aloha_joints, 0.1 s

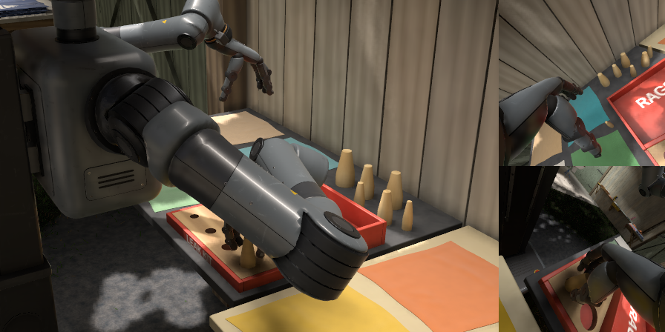R joints 26 65 -52 138 86 -61 -52, 322 -66 65, 3 7 -100, -42 91 5, 39, tips 17 19 124, 26 75 125, 6 74 125, -13 40 67. L joints 17 76 -12 137 55 -81 54, 511 261 257, 0 0 -100, -100 0 0, 96, tips 17 13 122, 29 -106 123, 6 -107 125, -18 -107 121. Torso joints 667. Base. Camera -249 -1027 722, 47 79 -40, 86 -51 0
[0.305, 1.327, -0.210, 2.388, 0.961, -1.406, 0.942, 1.00, 0.017, 0.013, 0.122, 0.029, -0.106, 0.123, 0.006, -0.107, 0.125, -0.018, -0.107, 0.121, 0.458, 1.128, -0.899, 2.411, 1.496, -1.061, -0.906, 0.40, 0.017, 0.019, 0.124, 0.026, 0.075, 0.125, 0.006, 0.074, 0.125, -0.013, 0.040, 0.067, 0.667, 0.000, 0.000, 0.000]

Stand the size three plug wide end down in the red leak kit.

[0.305, 1.327, -0.209, 2.388, 0.961, -1.406, 0.942, 1.00, 0.017, 0.013, 0.122, 0.029, -0.106, 0.123, 0.006, -0.107, 0.125, -0.018, -0.107, 0.121, 0.461, 1.131, -0.894, 2.416, 1.502, -1.064, -0.902, 0.41, 0.017, 0.018, 0.124, 0.026, 0.075, 0.125, 0.006, 0.074, 0.125, -0.013, 0.040, 0.067, 0.667, 0.000, 0.000, 0.000]
